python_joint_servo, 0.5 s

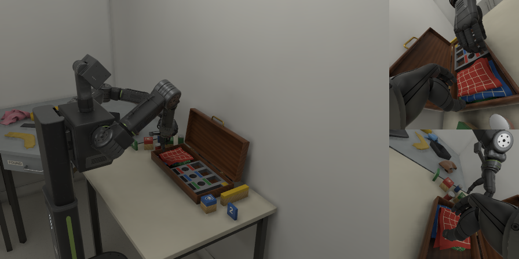R joints 126 1 -146 109 -38 -6 167, 454 69 136, 2 6 -100, 40 92 6, 43, tips 12 11 104, 18 67 106, 3 68 105, -10 67 102, -23 70 92. L joints 87 53 -97 89 119 -47 -49, 554 182 139, 4 -9 -100, -32 94 -10, 43, tips 12 -11 104, 18 -67 105, 3 -68 105, -11 -68 102, -24 -69 92. Torso joints 714. Base. Camera -367 -1466 1048, 50 75 -42, 84 -55 2
right.servo_j([2.199, 0.012, -2.544, 1.895, -0.670, -0.099, 2.912])
right.gripper.move(0.043)
right.move_thumb(0.012, 0.011, 0.104)
right.move_index(0.018, 0.067, 0.106)
right.move_middle(0.003, 0.068, 0.105)
right.move_ring(-0.010, 0.067, 0.102)
right.move_little(-0.023, 0.070, 0.092)
left.servo_j([1.516, 0.925, -1.701, 1.557, 2.081, -0.823, -0.860])
left.gripper.move(0.043)
left.move_thumb(0.012, -0.011, 0.104)
left.move_index(0.018, -0.067, 0.105)
left.move_middle(0.003, -0.068, 0.105)
left.move_ring(-0.011, -0.068, 0.102)
left.move_little(-0.024, -0.069, 0.092)
torso.move(0.714)
base.move(0.000, 0.000, 0.000)

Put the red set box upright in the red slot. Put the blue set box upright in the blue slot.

right.servo_j([2.244, 0.033, -2.556, 1.972, -0.346, -0.156, 2.643])
right.gripper.move(0.044)
right.move_index(0.018, 0.068, 0.106)
right.move_middle(0.003, 0.067, 0.105)
right.move_ring(-0.010, 0.068, 0.102)
left.servo_j([1.541, 0.968, -1.711, 1.611, 2.058, -0.802, -0.793])
left.gripper.move(0.044)
left.move_thumb(0.012, -0.012, 0.104)
left.move_little(-0.024, -0.070, 0.092)
